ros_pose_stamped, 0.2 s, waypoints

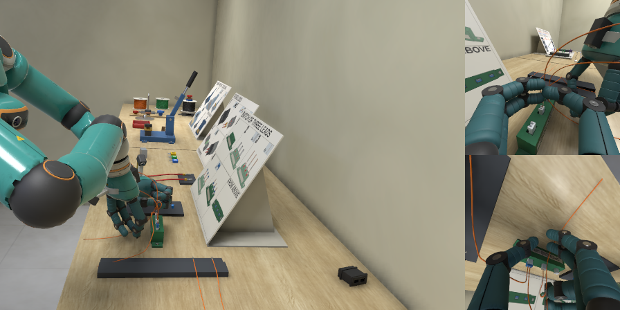R 419 -46 31, 24 18 -95, -62 79 -1, 11, tips 0 -15 145, 12 14 147, -12 14 147. L 476 -1 78, 38 -92 -3, -92 -38 -1, 0, tips 0 8 129, 12 -5 130, -12 -4 131. Base. Camera 421 -1020 435, 21 95 -22, 98 -19 9
right_pose: {position: {x: 0.4193, y: -0.0456, z: 0.0312}, orientation: {x: -0.323, y: 0.934, z: 0.046, w: 0.144}}
right_gripper: {position: 0.0113}
right_thumb: {thumb_x: 0.0000, thumb_y: -0.0148, thumb_z: 0.1450}
right_index: {index_x: 0.0115, index_y: 0.0138, index_z: 0.1468}
right_middle: {middle_x: -0.0115, middle_y: 0.0135, middle_z: 0.1466}
left_pose: {position: {x: 0.4758, y: -0.0010, z: 0.0777}, orientation: {x: 0.597, y: -0.401, z: 0.580, w: 0.383}}
left_gripper: {position: 0.0000}
left_thumb: {thumb_x: 0.0000, thumb_y: 0.0077, thumb_z: 0.1291}
left_index: {index_x: 0.0115, index_y: -0.0046, index_z: 0.1303}
left_middle: {middle_x: -0.0115, middle_y: -0.0043, middle_z: 0.1306}
base: {forward: 0.0000, left: 0.0000, turn_left: 0.000}

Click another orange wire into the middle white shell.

right_pose: {position: {x: 0.4192, y: -0.0452, z: 0.0311}, orientation: {x: -0.324, y: 0.934, z: 0.046, w: 0.144}}
right_gripper: {position: 0.0111}
right_index: {index_x: 0.0115, index_y: 0.0137, index_z: 0.1468}
right_middle: {middle_x: -0.0115, middle_y: 0.0129, middle_z: 0.1469}
left_pose: {position: {x: 0.4781, y: -0.0009, z: 0.0740}, orientation: {x: 0.586, y: -0.402, z: 0.591, w: 0.382}}
left_thumb: {thumb_x: 0.0000, thumb_y: 0.0054, thumb_z: 0.1279}
left_index: {index_x: 0.0115, index_y: -0.0029, index_z: 0.1294}
left_middle: {middle_x: -0.0115, middle_y: -0.0021, middle_z: 0.1293}
base: {forward: 0.0000, left: 0.0001, turn_left: 0.000}
